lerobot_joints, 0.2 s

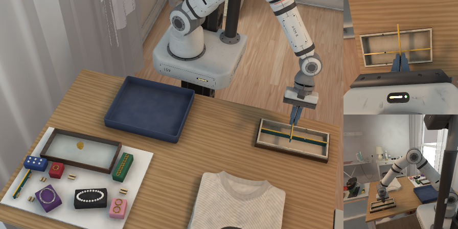R joints -73 34 106 -35 37 95, 294 505 81, 37 2 -93, 9 -100 1, 3. Torso joints 452. Base. Camera 1380 475 1248, -61 -25 -75, -38 92 0
{"j1.pos": -73.0, "j2.pos": 34.4, "j3.pos": 106.0, "j4.pos": -34.8, "j5.pos": 36.9, "j6.pos": 95.3, "grip.pos": 3, "t1.pos": 451.8, "forward.pos": 0.0, "left.pos": 0.0, "turn_left.pos": 0.0}

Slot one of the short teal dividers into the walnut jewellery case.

{"j1.pos": -73.2, "j2.pos": 36.7, "j3.pos": 106.1, "j4.pos": -36.6, "j5.pos": 34.7, "j6.pos": 97.8, "grip.pos": 0, "t1.pos": 451.9, "forward.pos": 0.1, "left.pos": 0.0, "turn_left.pos": 0.0}
